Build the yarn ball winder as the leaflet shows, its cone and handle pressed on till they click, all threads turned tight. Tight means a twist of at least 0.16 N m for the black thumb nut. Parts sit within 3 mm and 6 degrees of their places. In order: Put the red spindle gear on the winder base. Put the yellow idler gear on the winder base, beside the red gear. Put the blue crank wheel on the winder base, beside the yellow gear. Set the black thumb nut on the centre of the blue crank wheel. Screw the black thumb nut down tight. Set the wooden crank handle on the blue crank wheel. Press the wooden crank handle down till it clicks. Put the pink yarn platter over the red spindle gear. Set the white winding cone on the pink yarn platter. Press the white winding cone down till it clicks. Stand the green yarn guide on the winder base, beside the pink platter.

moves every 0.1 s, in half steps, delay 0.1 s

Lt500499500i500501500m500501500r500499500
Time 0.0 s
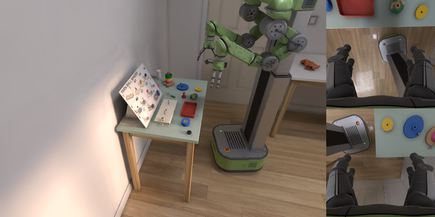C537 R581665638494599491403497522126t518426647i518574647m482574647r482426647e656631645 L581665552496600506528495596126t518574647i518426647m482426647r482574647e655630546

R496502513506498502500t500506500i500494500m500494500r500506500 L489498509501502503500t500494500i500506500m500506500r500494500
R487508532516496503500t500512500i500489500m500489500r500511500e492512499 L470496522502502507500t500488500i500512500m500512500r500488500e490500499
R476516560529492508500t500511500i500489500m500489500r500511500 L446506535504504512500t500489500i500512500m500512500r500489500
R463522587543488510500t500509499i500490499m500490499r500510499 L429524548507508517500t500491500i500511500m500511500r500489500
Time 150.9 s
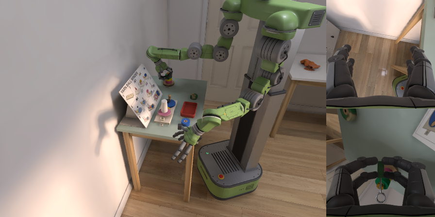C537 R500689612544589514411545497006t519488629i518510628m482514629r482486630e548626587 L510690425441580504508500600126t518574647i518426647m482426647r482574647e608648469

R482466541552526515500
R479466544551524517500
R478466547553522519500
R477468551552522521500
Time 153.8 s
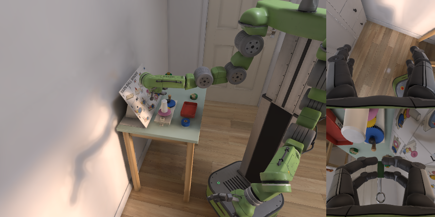C537 R486677536522571567404501529006t519488629i518510628m482514629r482486630e550631497 L547690334441580493488500599126t518574647i518426647m482426647r482574647e635648397

B507541516
L500496506500500500500 B505532512
R500502506 B504522509
B502512505
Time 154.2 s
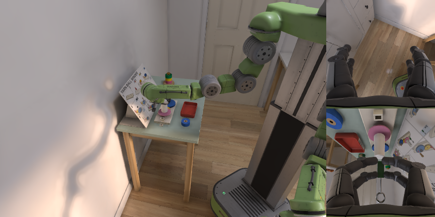C537 R489677511518570569403501525006t519488629i518510628m482514629r482486630e554631475 L559690312441580491484499599126t518574647i518426647m482426647r482574647e644648379

hold
hold
hold
hold
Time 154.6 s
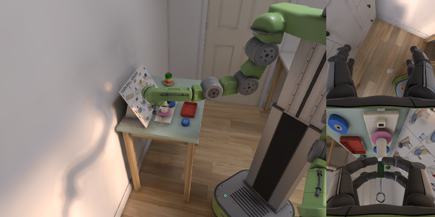C537 R489677507518571568403501524006t519488629i518510628m482514629r482486630e555631472 L561690309441580490483500598126t518574647i518426647m482426647r482574647e645648376

hold
hold
hold
hold
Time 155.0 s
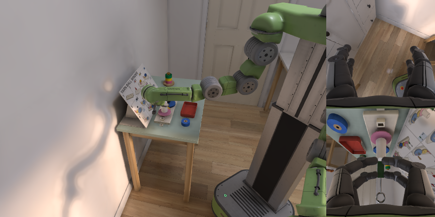C537 R489677507518571568403501524006t519488629i518510628m482514629r482486630e555631472 L561690309441580490483500598126t518574647i518426647m482426647r482574647e645648376

hold
R502516501
R503536499
R503558499
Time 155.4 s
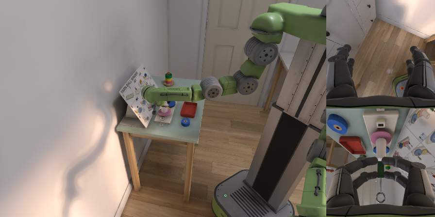C537 R489679507518571568403501524006t519488629i518510628m482514629r482486630e555632472 L561690309441580490483500598126t518574647i518426647m482426647r482574647e645648376

R503576499
R504586499
R503584499
R503568499
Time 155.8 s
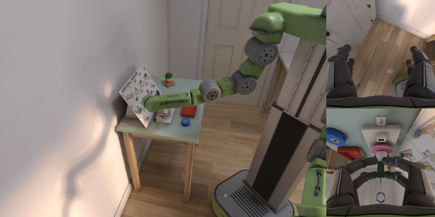C537 R489694507518570569403502524006t519488629i518510628m482514629r482486630e554636471 L561690309441580490483500598126t518574647i518426647m482426647r482574647e645648376

R503546499
R503522499
hold
hold
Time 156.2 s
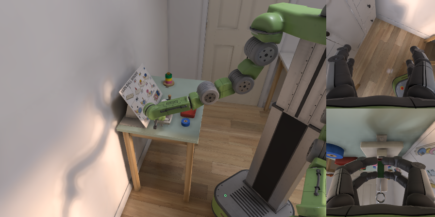C537 R489705507518570569403502524006t519488629i518510628m482514629r482486630e552638471 L561690309441580490483500598126t518574647i518426647m482426647r482574647e645648376

hold
R502508507
R501518511501502503500
R501522509
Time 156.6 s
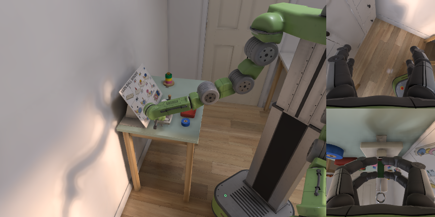C537 R489706507518571568403501524006t519488629i518510628m482514629r482486630e552638471 L561690309441580490483500598126t518574647i518426647m482426647r482574647e645648376

R501520503
R502524501
R503526499
R502514501
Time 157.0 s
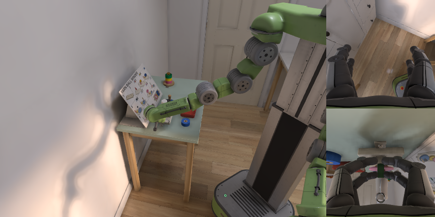C537 R489711508518570569403501525006t519488629i518510628m482514629r482486630e550639472 L561690309441580490483500598126t518574647i518426647m482426647r482574647e645648376

hold
hold
hold
hold
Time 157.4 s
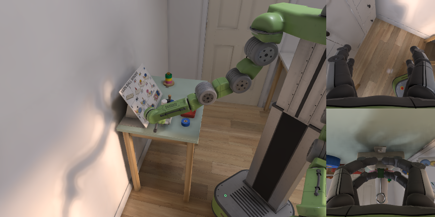C537 R489713508518570569403500525006t519488629i518510628m482514629r482486630e549639471 L561690309441580490483500598126t518574647i518426647m482426647r482574647e645648376

Rt500498501i500502501m500498499r500502499
R503498499t500492502i500509502m500506501r500495500
Rt500485502i500517502m500514501r500487501
Rt500484502i500518502m500515501r500485501
R502496501
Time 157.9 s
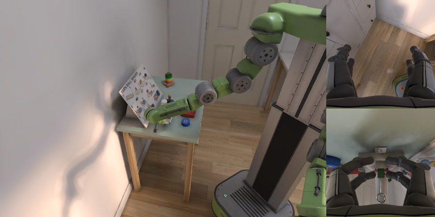C537 R489713508518570569403500525028t519477631i518521630m482522630r482478630e549639471 L561690309441580490483500598126t518574647i518426647m482426647r482574647e645648376

R502492501r500494500
R500474494
R497454482t500500499m500501500
R492438460
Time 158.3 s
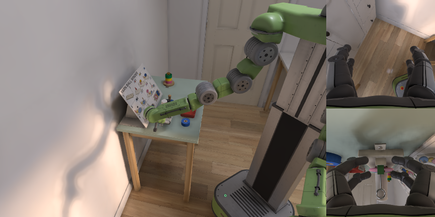C537 R489711508518570569403500525045t519469632i518530631m482530631r482470631e550638471 L561690309441580490483500598126t518574647i518426647m482426647r482574647e645648376

R487430439
R484426427
R484426427
R488440441
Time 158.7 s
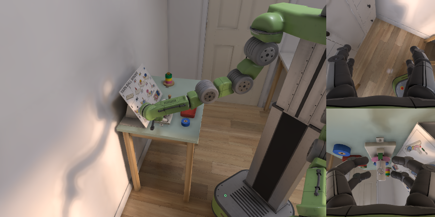C537 R485695494517570569403500524045t519469631i518530631m482530631r482470631e549633466 L561690309441580490483500598126t518574647i518426647m482426647r482574647e645648376

R491456457
R497476478
hold
hold
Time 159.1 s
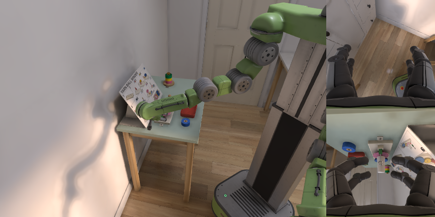C537 R483687486518570569403500525045t519469631i518530631m482530631r482470631e546626461 L561690309441580490483500598126t518574647i518426647m482426647r482574647e645648376

hold
hold
hold
hold
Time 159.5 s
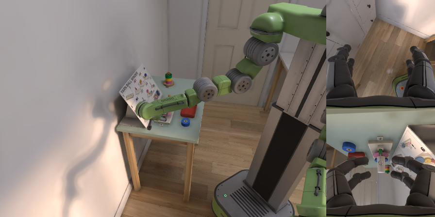C537 R483687486518570569403500525045t519469631i518530631m482530631r482470631e546626461 L561690309441580490483500598126t518574647i518426647m482426647r482574647e645648376

hold
hold
hold
hold
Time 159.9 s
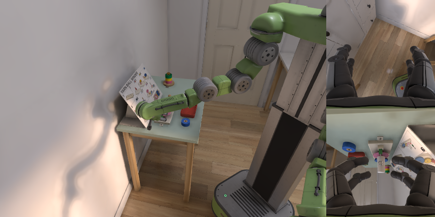C537 R483687486518570569403500525045t519469631i518530631m482530631r482470631e546626461 L561690309441580490483500598126t518574647i518426647m482426647r482574647e645648376

hold
hold
hold
hold
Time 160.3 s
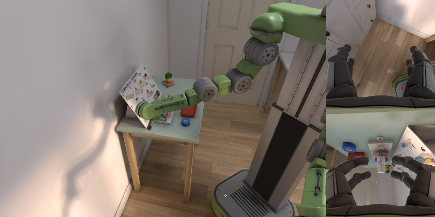C537 R483687486518570569403500525045t519469631i518530631m482530631r482470631e546626461 L561690309441580490483500598126t518574647i518426647m482426647r482574647e645648376

done
